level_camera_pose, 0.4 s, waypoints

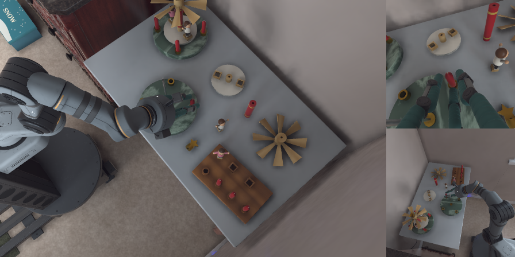R -7 973 395, 57 69 46, 81 -35 -47, 30. Camera 1051, 0 95 31, 100 0 0
R498743349557569546581465453030

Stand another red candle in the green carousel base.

R496740346557569545581465453030
